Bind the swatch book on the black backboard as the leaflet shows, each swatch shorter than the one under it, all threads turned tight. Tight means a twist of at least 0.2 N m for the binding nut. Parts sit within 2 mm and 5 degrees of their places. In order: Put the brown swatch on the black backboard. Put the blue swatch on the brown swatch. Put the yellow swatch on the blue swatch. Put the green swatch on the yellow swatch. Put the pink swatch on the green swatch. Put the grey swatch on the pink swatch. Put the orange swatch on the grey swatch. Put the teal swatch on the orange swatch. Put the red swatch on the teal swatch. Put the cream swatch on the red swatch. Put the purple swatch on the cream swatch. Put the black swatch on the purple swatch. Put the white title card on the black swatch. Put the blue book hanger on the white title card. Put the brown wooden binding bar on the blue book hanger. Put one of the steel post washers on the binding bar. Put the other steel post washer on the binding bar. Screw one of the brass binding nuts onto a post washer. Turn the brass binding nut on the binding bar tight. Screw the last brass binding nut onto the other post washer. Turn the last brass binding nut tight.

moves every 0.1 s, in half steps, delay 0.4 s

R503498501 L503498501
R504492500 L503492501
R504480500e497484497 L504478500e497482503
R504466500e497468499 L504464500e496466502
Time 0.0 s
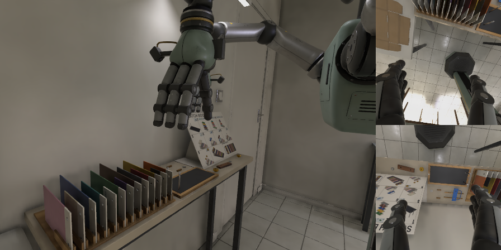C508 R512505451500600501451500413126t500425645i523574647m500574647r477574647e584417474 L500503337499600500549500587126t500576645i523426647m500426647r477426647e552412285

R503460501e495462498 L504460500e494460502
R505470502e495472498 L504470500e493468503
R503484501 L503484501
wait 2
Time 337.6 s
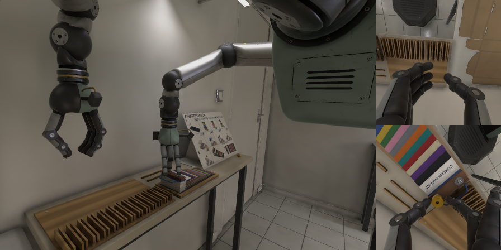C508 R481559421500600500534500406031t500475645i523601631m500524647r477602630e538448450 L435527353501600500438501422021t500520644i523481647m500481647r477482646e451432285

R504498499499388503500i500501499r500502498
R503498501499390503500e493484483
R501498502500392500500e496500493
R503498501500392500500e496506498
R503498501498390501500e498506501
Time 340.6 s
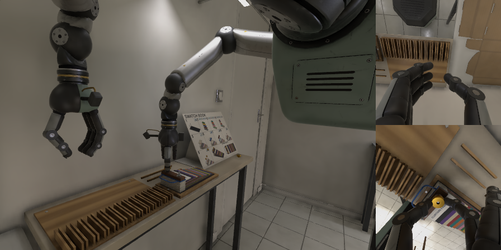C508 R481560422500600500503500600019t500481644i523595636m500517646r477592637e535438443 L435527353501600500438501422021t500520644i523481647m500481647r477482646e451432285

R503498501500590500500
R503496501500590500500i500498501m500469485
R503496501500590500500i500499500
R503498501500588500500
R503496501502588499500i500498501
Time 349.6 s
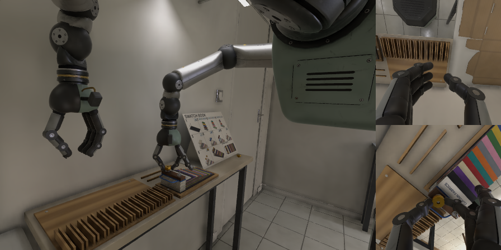C508 R481561421500600500599500510019t500481644i523579645m500517646r477587641e539451452 L435527353501600500438501422021t500520644i523481647m500481647r477482646e451432285

R503498501500590500500
R503498501500588500500
R504496499502588499500
R503496498502590499500
R503498498500590500500
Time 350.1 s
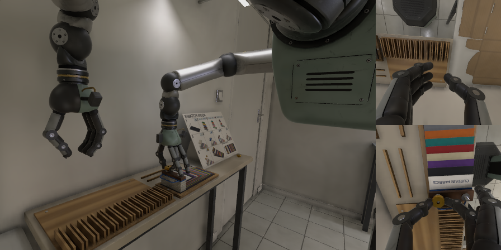C508 R481561421500600500573500432019t500481644i523579645m500517646r477587641e540459454 L435527353501600500438501422021t500520644i523481647m500481647r477482646e451432285

R503496501500588500500
R503496501500590500500
R502498499500590500500
R503496498500590500500
R504496499500588500500
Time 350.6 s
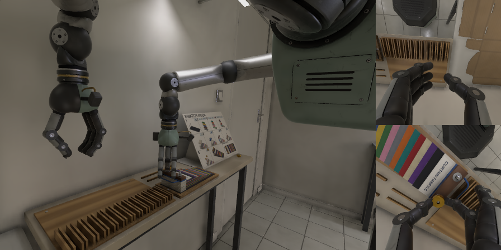C508 R481561421500600500498500400019t500481644i523579645m500517646r477587641e541466455 L435527353501600500438501422021t500520644i523481647m500481647r477482646e451432285

R503496501500588500500
R503498501500590500500
R503496501500588500500
R502496499500588500500
R502496499500590500500
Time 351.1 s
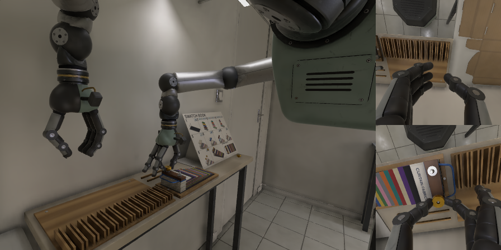C508 R481561421500600500424500435019t500481644i523579645m500517646r477587641e543472455 L435527353501600500438501422021t500520644i523481647m500481647r477482646e451432285

R502496499500590500500
R502496499500568500500
R502496499500534500500
hold
hold
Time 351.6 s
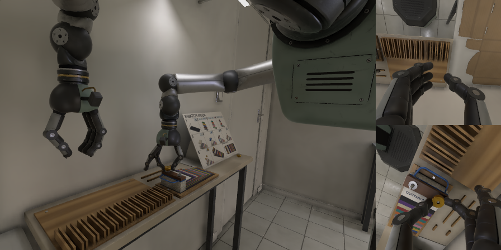C508 R481561422500600500401500515019t500481644i523579645m500517646r477587641e544476455 L435527353501600500438501422021t500520644i523481647m500481647r477482646e451432285

R502496499500496500500t500516493i500499500m500475489r500501499e494478499
R502496499500494500500t500506498m500491497r500501500e492474498
R502496499500494500500t500499500i500501500m500500501e493482497
Ri500501500m500501500r500501499e496488498
R502494499500496500500
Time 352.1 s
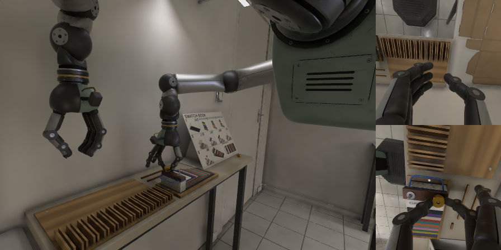C508 R482561422500600500411500545019t500481644i523579645m500517646r477587641e544476455 L435527353501600500438501422021t500520644i523481647m500481647r477482646e451432285

R502492499500486500500t500500499m500501499e493474497
R502492499500448500500t500498499m500503499e489452495
R503494501500406500500t500497500e487452492
R504498499500388500500t500497500m500503500
R504500499498384501500
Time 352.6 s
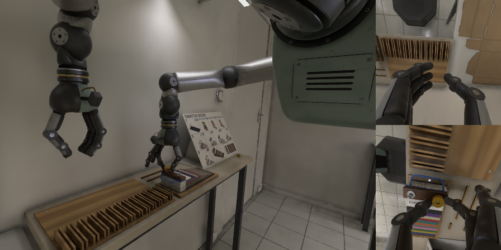C508 R481560421500600500409500541023t500478645i523579645m500519647r477586642e542471455 L435527353501600500438501422021t500520644i523481647m500481647r477482646e451432285

R503498501498386501500t500499500i500510495r500506497e491472494
R503498501499386503500i500514492m500501500r500511492
R504498499501384502500i500517489r500512491
R504498499500382500500i500514490r500511492e489466483
R504498499500384500500i500511492r500507494
